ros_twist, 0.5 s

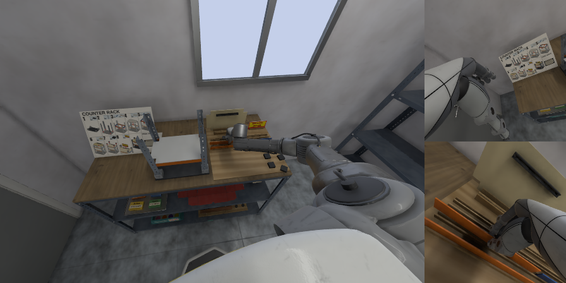R 706 -401 878, 4 -1 -100, 97 -25 4, 0, tips 17 42 134, 26 57 135, 6 57 135, -11 56 132. L 537 441 1434, 0 0 -100, -100 0 0, 104, tips 9 10 133, 25 -112 135, 7 -113 135, -11 -113 131. Base. Head -23 47. Camera 130 -31 1599, 63 -26 -73, -39 -92 0

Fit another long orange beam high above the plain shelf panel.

right_twist: {linear: {x: -0.026, y: 0.006, z: 0.102}, angular: {x: 0.00, y: 0.00, z: 0.00}}
right_gripper: {position: 0.000}
right_thumb: {thumb_x: 0.000, thumb_y: 0.000, thumb_z: 0.000}
right_index: {index_x: 0.000, index_y: -0.002, index_z: 0.000}
right_middle: {middle_x: 0.000, middle_y: 0.000, middle_z: 0.000}
right_ring: {ring_x: 0.000, ring_y: 0.000, ring_z: 0.000}
left_twist: {linear: {x: -0.001, y: 0.000, z: 0.000}, angular: {x: 0.00, y: 0.00, z: 0.00}}
left_gripper: {position: 0.104}
left_thumb: {thumb_x: 0.000, thumb_y: 0.000, thumb_z: 0.000}
left_index: {index_x: 0.000, index_y: 0.000, index_z: 0.000}
left_middle: {middle_x: 0.000, middle_y: 0.000, middle_z: 0.000}
left_ring: {ring_x: 0.000, ring_y: 0.000, ring_z: 0.000}
cmd_vel: {linear: {x: 0.000, y: 0.000}, angular: {z: 0.000}}
head: {pan: 0.00, tilt: 0.00}
